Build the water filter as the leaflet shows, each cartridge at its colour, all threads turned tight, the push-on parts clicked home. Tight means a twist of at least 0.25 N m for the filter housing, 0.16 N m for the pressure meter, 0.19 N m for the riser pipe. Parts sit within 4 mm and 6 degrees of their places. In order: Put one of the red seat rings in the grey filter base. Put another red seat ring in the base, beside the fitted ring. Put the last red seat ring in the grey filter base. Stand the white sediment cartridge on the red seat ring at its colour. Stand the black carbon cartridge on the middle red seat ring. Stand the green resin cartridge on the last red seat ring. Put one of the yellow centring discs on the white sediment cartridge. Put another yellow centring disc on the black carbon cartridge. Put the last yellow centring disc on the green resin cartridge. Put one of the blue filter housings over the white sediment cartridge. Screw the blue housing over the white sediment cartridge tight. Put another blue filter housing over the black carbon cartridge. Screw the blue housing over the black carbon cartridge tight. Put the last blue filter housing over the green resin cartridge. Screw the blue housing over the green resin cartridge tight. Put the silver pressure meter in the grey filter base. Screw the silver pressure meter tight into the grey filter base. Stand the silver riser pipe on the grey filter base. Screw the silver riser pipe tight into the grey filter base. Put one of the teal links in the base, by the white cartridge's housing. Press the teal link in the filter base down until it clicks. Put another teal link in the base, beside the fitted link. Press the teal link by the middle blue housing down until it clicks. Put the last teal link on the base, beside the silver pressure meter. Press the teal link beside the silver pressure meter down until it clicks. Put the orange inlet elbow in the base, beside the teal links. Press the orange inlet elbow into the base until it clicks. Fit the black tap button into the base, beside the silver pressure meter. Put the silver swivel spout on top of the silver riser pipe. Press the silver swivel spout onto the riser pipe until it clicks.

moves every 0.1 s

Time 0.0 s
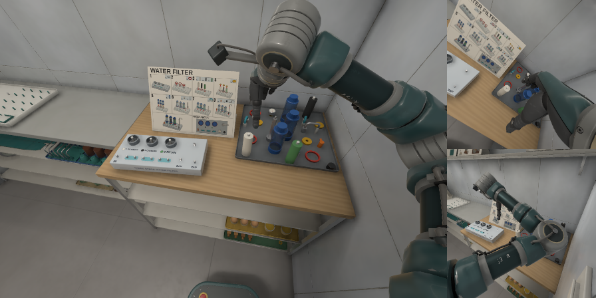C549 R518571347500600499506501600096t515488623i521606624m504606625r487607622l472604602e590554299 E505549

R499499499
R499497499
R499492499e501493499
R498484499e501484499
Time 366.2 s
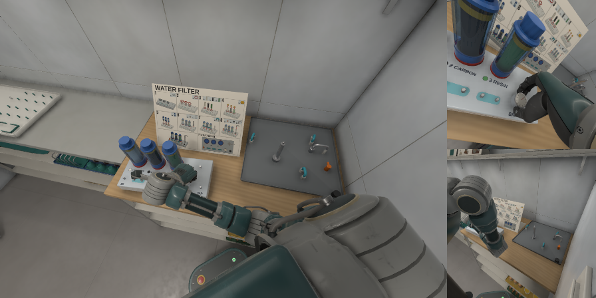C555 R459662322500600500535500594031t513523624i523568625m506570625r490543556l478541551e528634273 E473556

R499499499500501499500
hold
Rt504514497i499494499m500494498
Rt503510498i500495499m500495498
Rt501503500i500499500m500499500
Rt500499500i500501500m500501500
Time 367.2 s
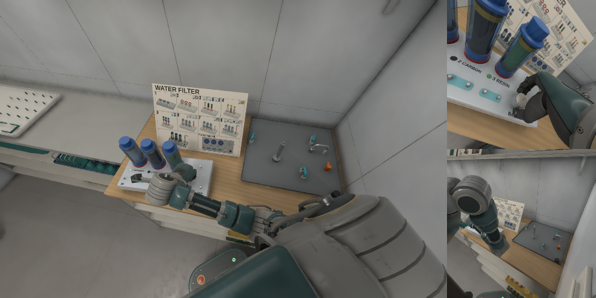C555 R459662322500600501516499599037t514520625i523572626m506573626r490543556l478541551e531634274 E473556

R502500498499446500500t501494500i500507500m500507500r500499504l500499503
R501501498499444499500i500506500m500505500r500499503l500499503
R501501497499444500500r500499506l501499506e554475537
R500500497500444500500r500500504l500500504
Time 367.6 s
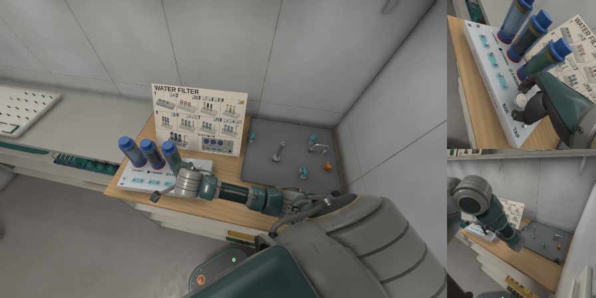C555 R459663321501600500443500582049t514515625i523579626m506579626r490541562l479540556e552628287 E473556

R500499498499444500500r500500504l500500503
R500499498499444500500l500500502
R501499499499445501500r500500502
R501499499499447501500
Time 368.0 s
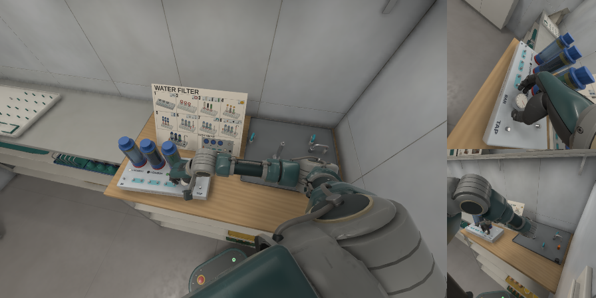C555 R459663320501600501404500529049t515515625i523579626m506579626r490541564l478540558e564613304 E473556

R501499500499448501500r500499501
R501499500499449500500l501499501e486468536
R501499500499448500500r500499501
R500498500499447500500
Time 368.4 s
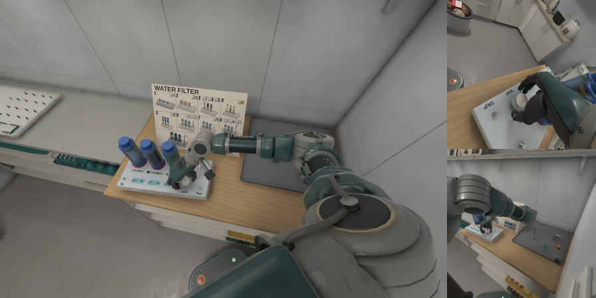C556 R459663320500600501409501459049t515515625i523579626m506579626r490540566l479539560e559601318 E473556

R499498499498461500500
R499498499499481500500
hold
R501499498
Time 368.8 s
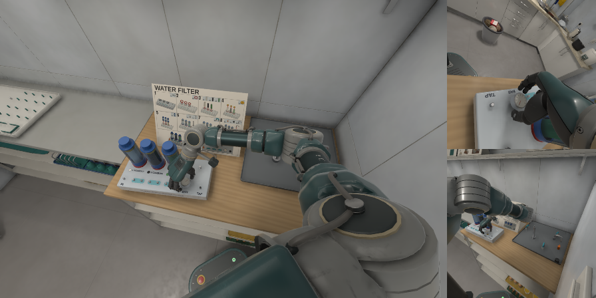C556 R460662320499600500428500430049t515515625i523579626m506579626r490540566l479539560e553600321 E473556

hold
Rt500505500i500495500m500495500
R500500499t500510500i500490500m500489500
Rt500512500i500488500m500488500
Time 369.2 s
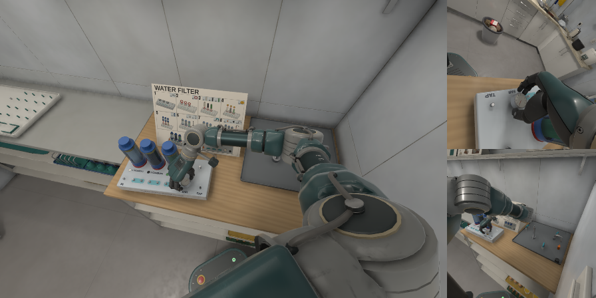C556 R460662320500600500428500430040t515519625i523574626m506574626r490540566l479539560e553600321 E473556

Rt500501500i500498500m500499500
Rt501505498i500499499m500499498r500500499l500501499
R500500499500501500500t501512497i499497498m500495497r500500497l500500498
R500500499500509500500t502517496i499493498m500492497l501500497
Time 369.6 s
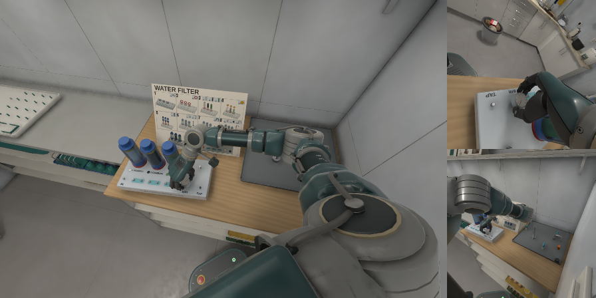C556 R460663320500600500427500431032t515523624i523569625m506571625r490540564l479539558e553600321 E473556

R499499498500528500500t501513497i499495499m500493498r500500497l501500497
R498499498501544500500t501510498m500494499r500500497e528507484
R498499498501550501500t501511498l500500497
R498500499501549501500t501513497i500494499m499493498r500500497e520518476
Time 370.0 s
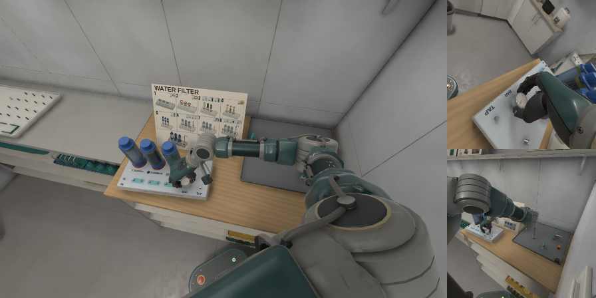C555 R459663320500600500402500482032t515523624i523569625m507571625r491540561l479539555e562602316 E473556

R498500499500549501500t501515497m499492498l500500498
R498500499500550500500i499493499r499500497l500501498
R498500499501553500500t502517496m500491497l500501498
R498500500501555500500i499493498r500501498
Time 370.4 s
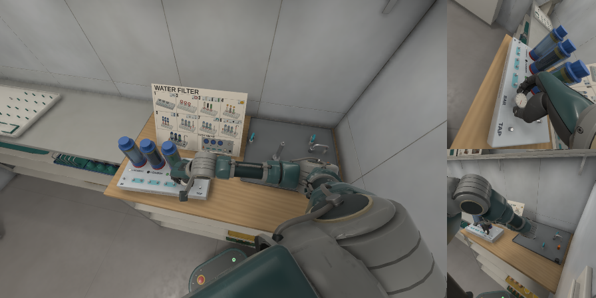C555 R459663321500600500413500550031t514524624i523568625m506570625r490540558l479540552e564614304 E473556

R498500500501556500500
R498500501501556500500l500501499
R499500501501557499500r499501499
R499499501501557499500e445525465
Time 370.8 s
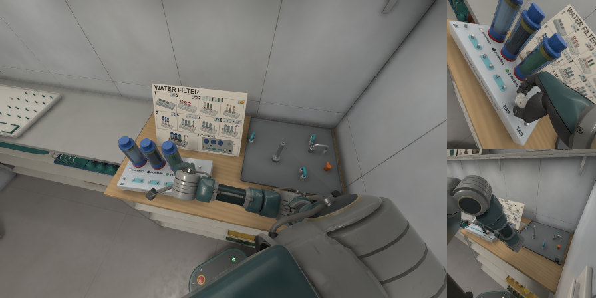C555 R459663322499600500473500596031t515523624i524568625m506570625r490541557l478541551e550629287 E473556

R499499501501556499500
R499499500501555499500i499494499r500502499l500501500
R499499499501539499500
R499499499500518499500
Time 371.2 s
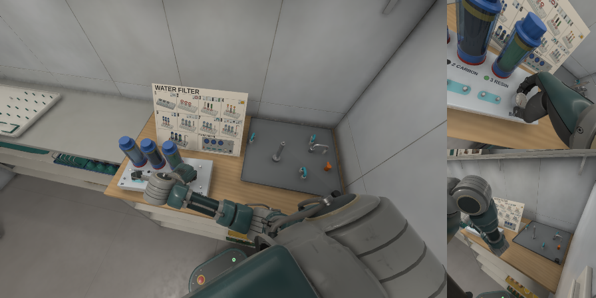C555 R459663322499600500532500595031t514524624i524568625m506570625r490543556l478542551e530634275 E473556

R500499499500504499500
hold
Rt503513497i499496499m500493498
Rt502507499i500498499m500496499
Rt500501500i500499500m500499500
Rt500499500i500501500m500501500
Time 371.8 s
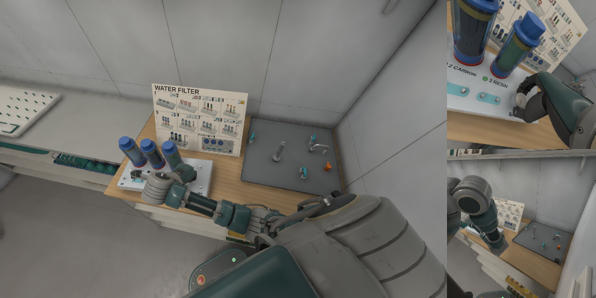C555 R459663322500600500535500594032t514523624i524569625m506571625r490543556l478542551e528634275 E473556

Rt500499500i500501500m500501500
R499500499500492500500t500499500i500502500m500502500
R500500499500472499500t500498500i500503500m500503500e531496515
R501500498500454499500t500493500i500508500m500507500r500498502l500499502
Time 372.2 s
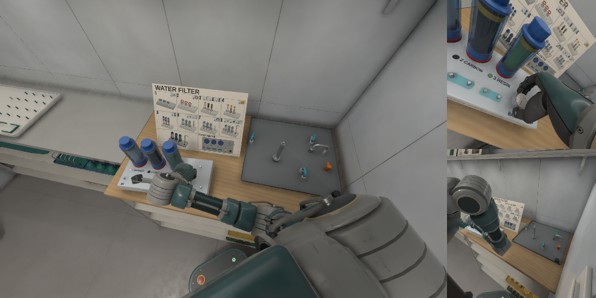C555 R459663322501600500512499599038t514520624i524572625m506574625r490543556l478542551e533634277 E473556

R502500498500446500500r500497504
R501500497499444500500t501496500i500505500r500498506l501498505e557480534
R500500497499444500500i500502500m500501500l501499503
R499500497499444500500r500500503
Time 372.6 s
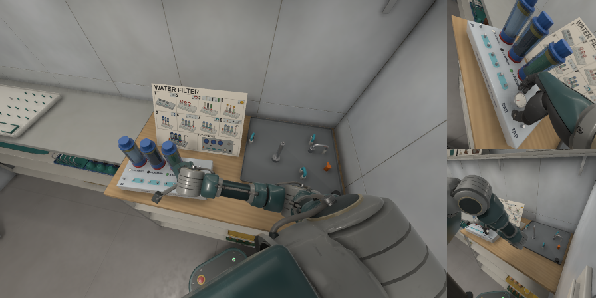C555 R459663321501600501440500580049t515515624i524578625m506579625r490540562l478540556e554626290 E473556

R499500496499444501500r500500502l500500502
R500499497499444501500r500500502
R501499499499445500500r500500502
R501498500499447500500r500500502l500500502
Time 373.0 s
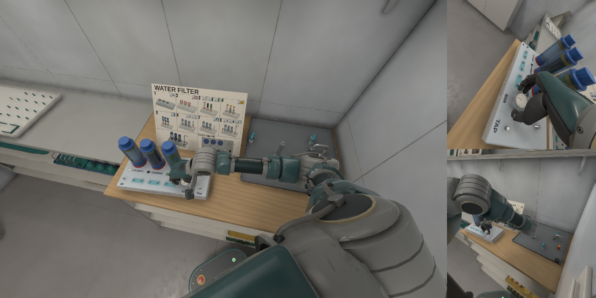C555 R459663320501600501401501516049t515515624i524578625m506579625r490540564l478540557e564611307 E473556

R501498500499449501500r500500502e495461540
R501499499498451501500
R501499500499450500500l501499501
R501499499499450500500
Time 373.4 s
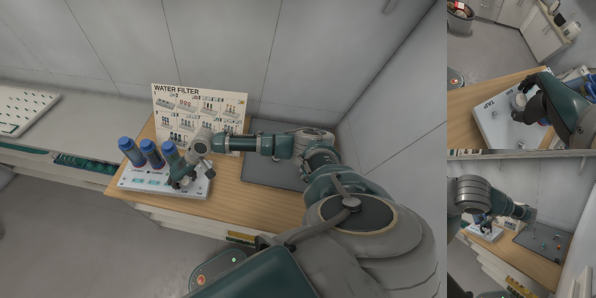C556 R460663320500600501409500458049t515515624i524578625m506579625r490540566l478540559e559599319 E473556

R500498498499463500500
R499498498499482500500
R500499498
hold
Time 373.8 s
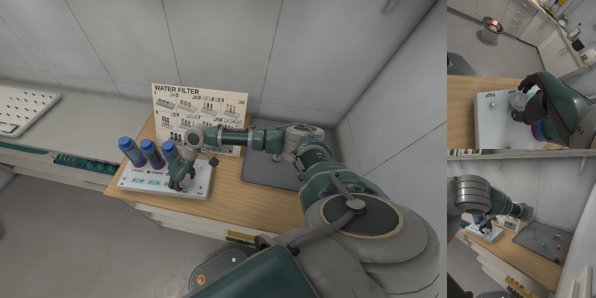C556 R460662320499600500428500430049t515515624i524578625m506579625r490540566l479539560e553598322 E473556

hold
hold
R499500499t500502500i500499500m500498500
R499501499t500507500i500493500m500492500
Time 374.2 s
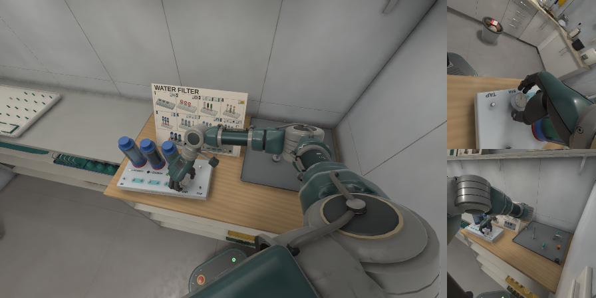C556 R460662320499600500428500430048t515515624i524578625m506579625r490540566l479539560e553598322 E473556

Rt500512500i500488500m500488500
Rt500512500i500488500m500488500
R500499499500501500500t500502499i499500500m500499499
R500500499500504500500t501507498i499500499m500497498r500500498l500500498
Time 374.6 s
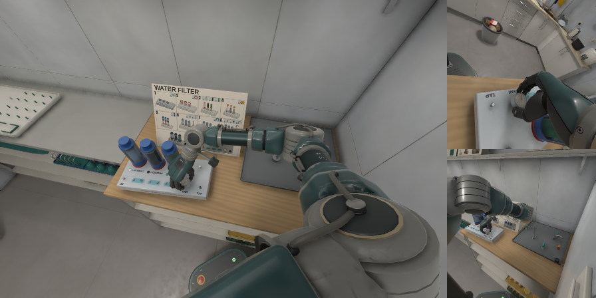C555 R460662321500600500428500431034t515522625i524570625m507571626r490540566l479539560e553599322 E473556

R500500499500521500500t501514496i499497498m499494496r500500497
R499500499500539500500t501515496i499494498m499492497l501500497
R498499498501548501500t501516497i499493499m499491498r500500497e529515477
R498499498501549501500m500491498r500500497l501501497e523524470
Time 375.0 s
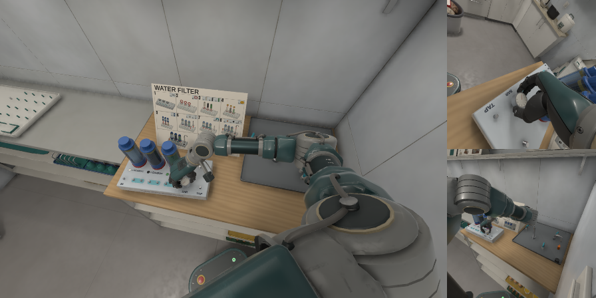C556 R459663320500600500403500475031t515524624i523569625m506570625r490540562l479539556e561601318 E473556

R498499498501549501500
R498500499500550500500r500500497l500500498
R498500499500551500500m500491497l500500498
R498500499501554500500r500501497l500500498
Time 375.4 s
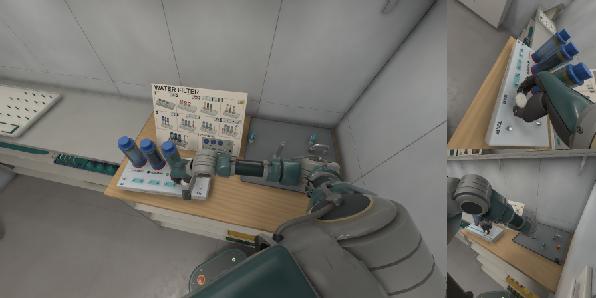C555 R459663321500600499410500543031t515524624i523569625m506570625r490540559l479540553e564613305 E473556

R498499500501556500500
R498499500501557500500r500501498l500501498
R498499500501556500500
R499499500501556499500
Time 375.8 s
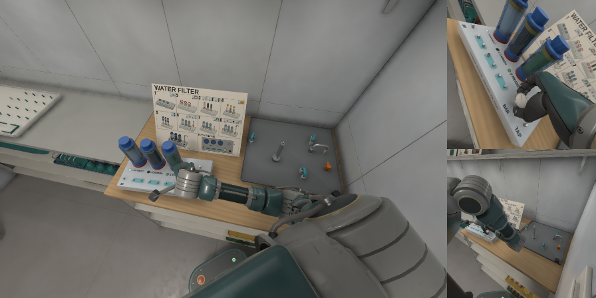C555 R459663321499600500465500594031t514524624i523569625m506570625r490541557l479541551e552628287 E473556

R499499501501556499500t502516496r499501499l500501499
R499499500501556499500e438512472
R499498499501547499500
R499498499500526499500
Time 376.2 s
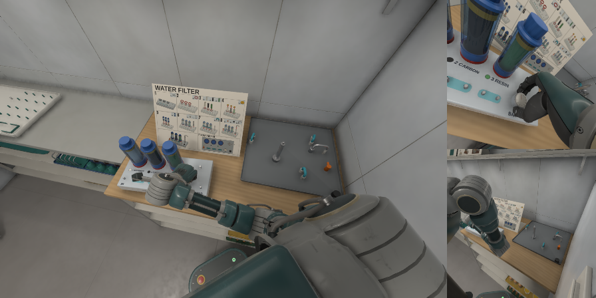C555 R459663322499600500533500594031t514524624i523569625m506570625r490542556l478542551e531634275 E473556

R499498499500509499500
hold
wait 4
R500497499
hold
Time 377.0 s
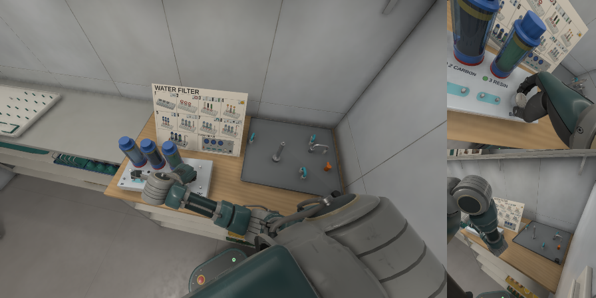C555 R459663322500600500535500594031t514524624i523569625m506570625r490542556l478542551e528634274 E473556

hold
Rt502513497i500495499m500493498r500501500
Rt501505499i500498499m500497499
Rt500499500i500501500m500501500r500499500
R499497499500496500500t500499500m500501500r500499500
R499498499500479500500t500499500i500502500m500502500
R500500499500459499500t500498500i500503500m500502500e544495520
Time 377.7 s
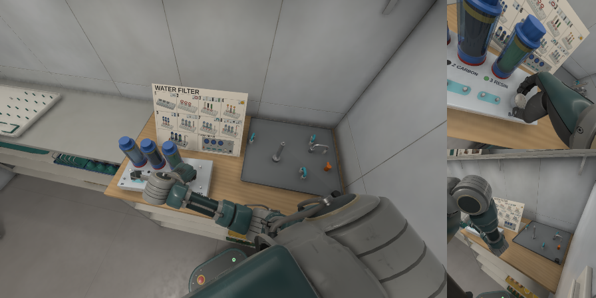C555 R459662322500600500525500597035t514521624i524570625m506572626r490541556l478542551e531634275 E473556

R502501498500447499500t500495500i500506500m500505500r500500501l500500501
R502501497499444499500t500492499i500507500m500506499r500500503l501498503
R501501496499443500500r500499503l500499504e555475537
R500501497499443500500t500497500i500503500r500499507l501497504e550468542
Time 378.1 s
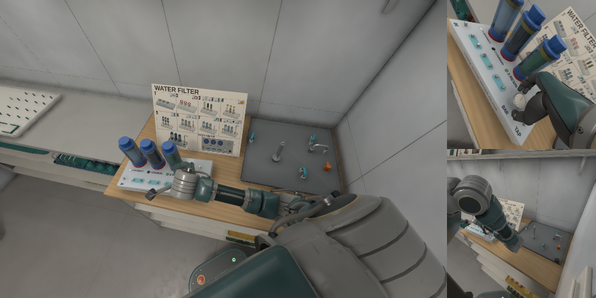C555 R459662322501600501453500588049t515514624i524577625m506578625r490541559l478540553e552628287 E473556

R500501497499444500500t500500501m500501500r500499505l500499505
R500501497499445500500r500500504
R501500498499445501500t500501500r500500502l500501503
R501499499498446501500r500500502l501500502
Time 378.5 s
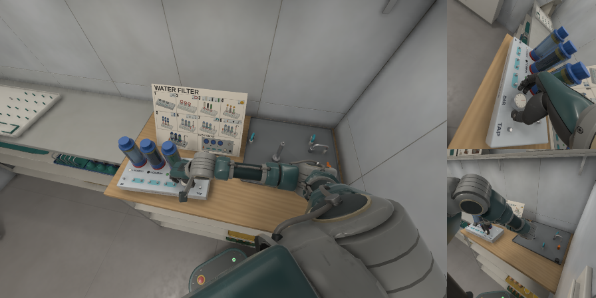C555 R459663321501600501405500531050t515514625i524578625m506579625r490540564l478539558e564613305 E473556

R501499500498449500500
R501499500498451500500r500500501e488469534
R501500499499450500500
R501500499499448500500
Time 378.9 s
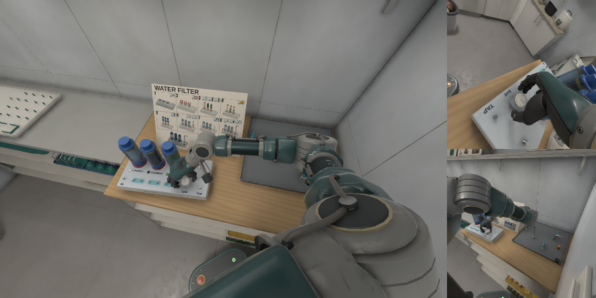C556 R459662321500600501404501471049t515514624i524578625m506579625r490540566l479539559e560601318 E473556

R500499498498458500500
R500498498498477501500
R501499498499493500500
R501500498
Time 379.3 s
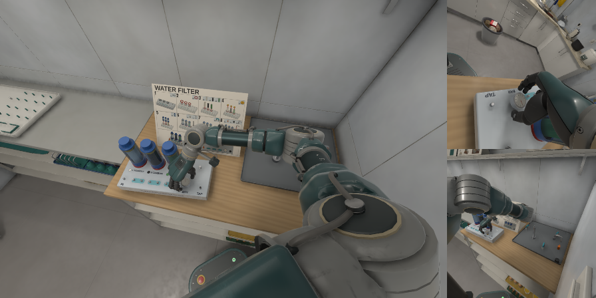C556 R460662320499600500428499430049t515514624i524578625m506579625r490540566l479539559e554600321 E473556

hold
hold
hold
R499501499
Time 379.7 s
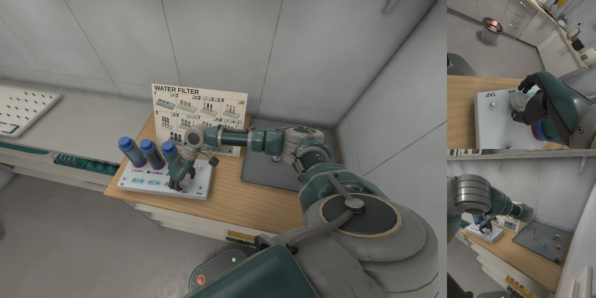C556 R460662321500600500428499430049t515514624i524578625m506579625r490540566l479539559e553600321 E473556

R500502498
hold
hold
hold
R499500499t500503500i500498500m500498500
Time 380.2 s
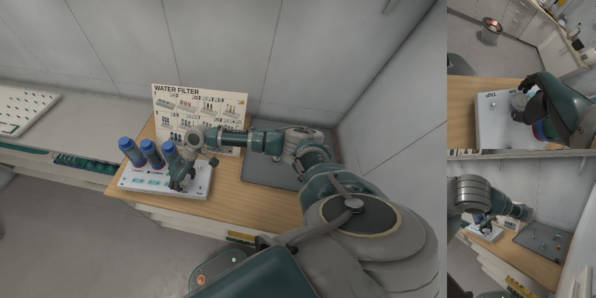C556 R460663320499600500428499430049t515514624i524578625m506579625r490540566l479539559e553600321 E473556

Rt500509500i500492500m500492500
Rt500512500i500488500m500488500
Rt500511500i500489500m500489500
Rt501503500i500499500m500499500
Rt501515496i499496498m499495497r500500498l500501498
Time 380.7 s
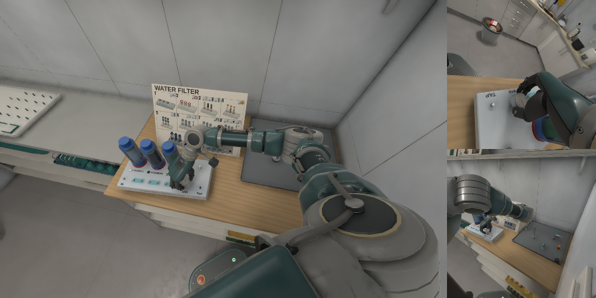C555 R460663321499600500428499430033t515522625i524569626m507570626r490540566l479539559e553600321 E473556

Rt503528491i498490497m499489495r500500497l500500497
R500500498500503500500t503532488i498486496m499485494l501500497
R499499498500515500500t503532488i498483495m500483494r500500497l501500497
R498499498501527500500m500482494r500500497
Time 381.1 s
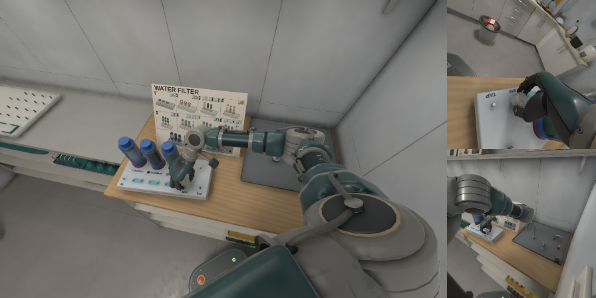C556 R460663321500600500426499433030t515525624i523569625m506571625r490540563l479539557e554600320 E473556

R498499498501535500500l500500498
R498499498501536501500r500500497l500500498
R498499499500530501500
R498499499500523501500r500501497l500501498
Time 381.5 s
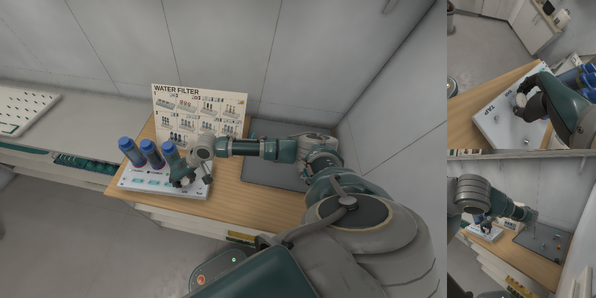C555 R459663320500600500404500473030t515525624i524568625m506570625r490540559l479539554e562602317 E473556

R498499499500520500500
R498499499500519500500
R498499499501518500500t504533488i498485496m500484494r500501499l500501499
R499499499501518500500
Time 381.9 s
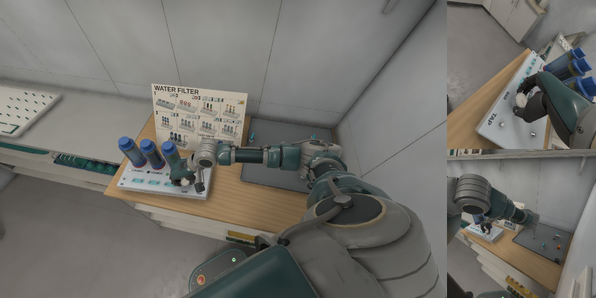C555 R459663321500600500400500500030t515524624i524568625m506570625r490541557l479540552e564605313 E473556

R499499499500519500500
R499499499500519500500r499501499l500501499
R498499499501518500500
R498499499501518500500
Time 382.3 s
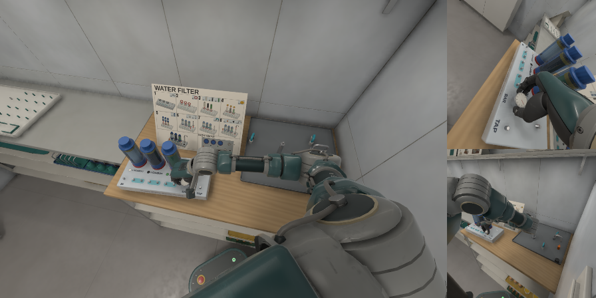C555 R459663321500600500404500529030t514524624i524568625m507570625r490542556l478542551e565610307 E473556

R499499499500518500500
R499499499500519500500e496512488
R499499499501519500500
R499499499501519500500
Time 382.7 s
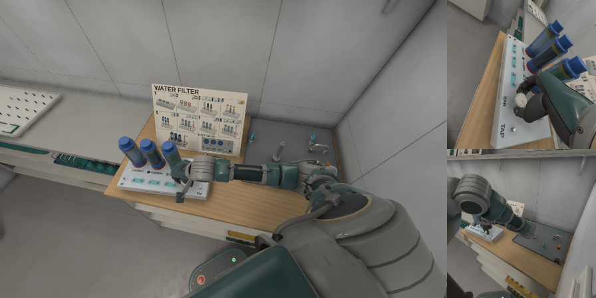C555 R459663321499600500415499552029t512524624i524567625m507570625r490542556l478542551e563615302 E473556

R499499500500518500500
R499499500500518500500t509531489i498487496r500501500
R499499501501514499500
R500499500501510499500t511529490i498489497m498484494
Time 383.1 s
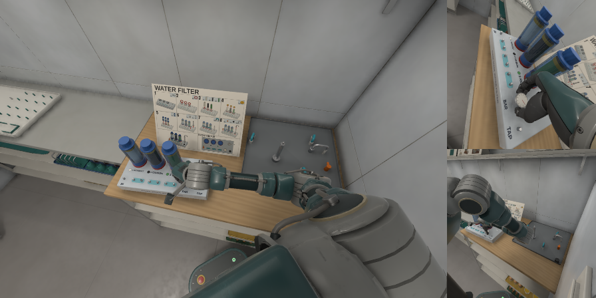C555 R459663321499600500429500570029t510524624i524567625m507570625r490543556l478542551e560620297 E473556

R500499500501507500500m498485494
R500499500500507500500
R500499500500507499500t512528491
R500499500500507499500
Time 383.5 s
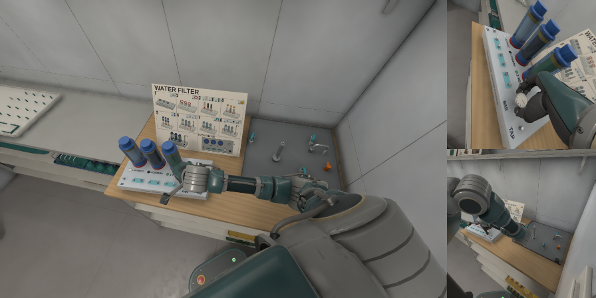C555 R459663321500600500435500576029t511524624i524567625m506570625r490543556l478542551e558622295 E473556

R500500498500498500500
hold
hold
R499500498
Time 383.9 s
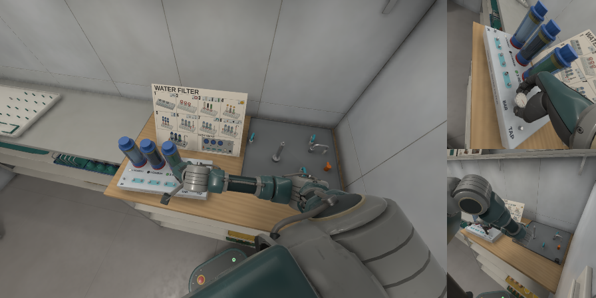C555 R459663321499600500433500575030t513524624i524567625m506570625r490543556l478542551e559622295 E473556

hold
Rt506515497i498494499m500493498
Rt501500500i501500500m500499500
Rt500499500i500501500m500501500
Rt500499500i500502500m500501500
R500497498t501499500i500502500m500502500
R500491499t501498500i500503500m500502500
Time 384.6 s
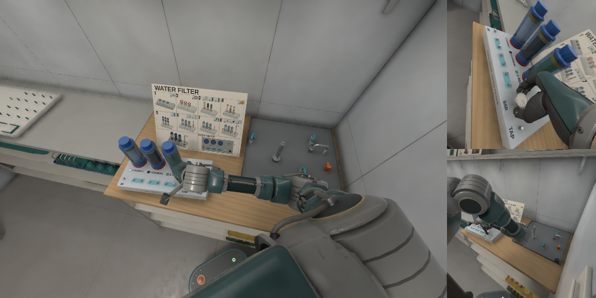C555 R459663321499600500434500575035t513522624i525570626m506573626r490543556l478542551e559622295 E473556

R500483499t501492500i500508500m500509500r500498503l500499503
R499476499t501492500i499509500m500510500r500497504
R499468499t501494500m500505500r500498506l501498506
R499460499t501498500m500499500l501499503
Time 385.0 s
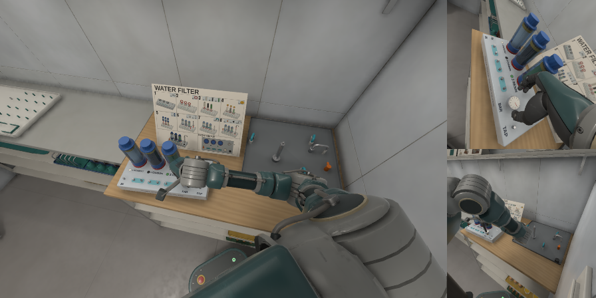C555 R459652321499600500434499575051t514514624i524579626m506581626r490540561l478540555e558621297 E473556

R500454500l500500503e493491517
R500451500t501500500r500500502l500500502e491490519
R501447501500499500500r500500502e490487522
R503444503500496500500r500500502
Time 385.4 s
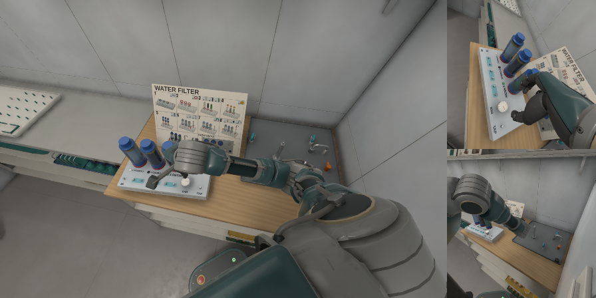C555 R459632321499600500433499574050t515514624i524580626m506579626r490540564l478540558e554617304 E473556

R506441506500494500500r500500502l501500501
R508441509500492500500
R512443514500491500500
R516447519500490499500l500499501
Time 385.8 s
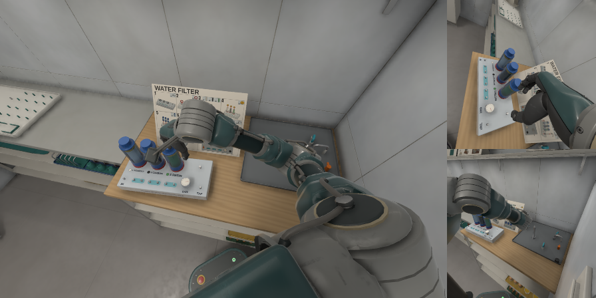C555 R464609326499600501425499566051t515514624i524580626m506579626r490540566l479540559e551609315 E473556

R522454526500489499500
R528463533500488500500
R534475538499488500500
R537486541499487500500
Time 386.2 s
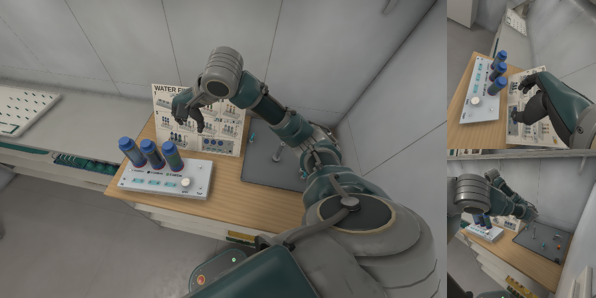C555 R475596340499600500415499553051t515514624i524580626m506579626r490540566l478539559e560598320 E473556

R540496541500487500500
R542501540500486500500
R546502536501486500500e532490488
R549502531501486499500
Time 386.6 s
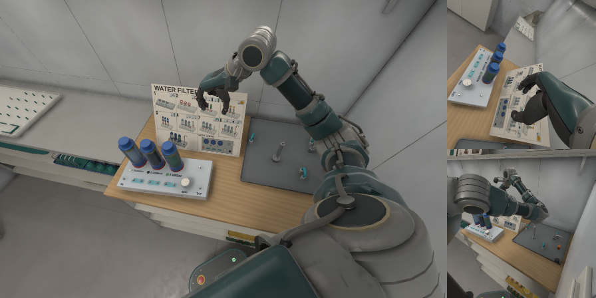C556 R492596357499600500406499535051t515514624i524580626m506579626r490540566l478539559e574592317 E473556

R553503524500486499500
R555502518500486499500
R557503511500486500500
R558502504501486500500
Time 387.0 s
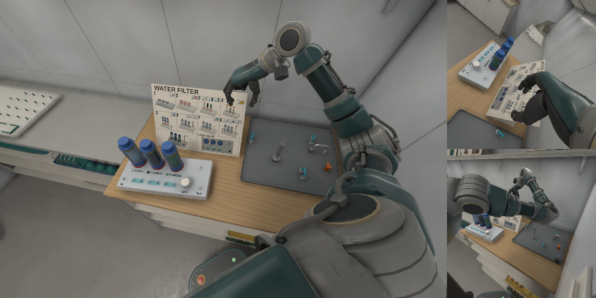C556 R515597364499600500401499517051t515514624i524580626m506579626r490540566l478539559e586587311 E473556

R559503498500486499500e527489479
R559503494500486499500
R557508491500487499500
R555515490500487499500
